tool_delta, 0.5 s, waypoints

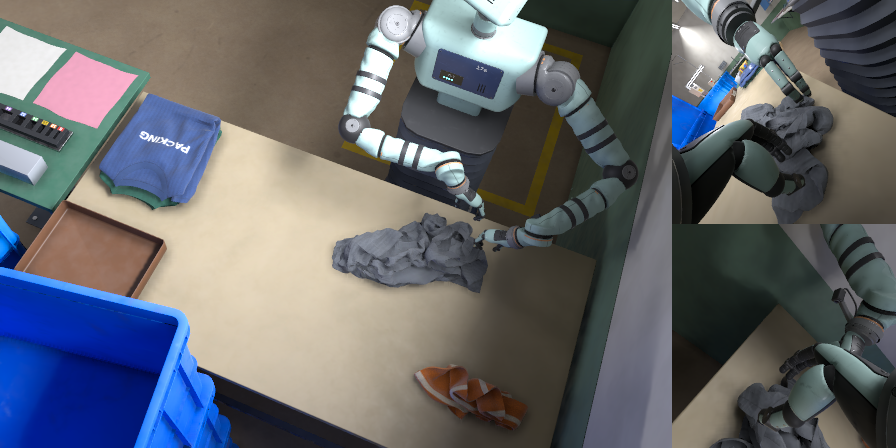R 478 1759 998, 0 100 0, 85 0 -52, 52, tips 12 7 104, 17 72 105, 3 72 105. L 534 1779 887, -1 100 0, 95 1 -30, 28, tips 13 -19 105, 18 -60 105, 3 -60 105. Base. Camera 2671, 4 88 47, 100 -5 0

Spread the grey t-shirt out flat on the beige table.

R502507580501501492501t500500500i500500500m500500500 L503491567499500509501t500500500i500500500m500500500 B500500500
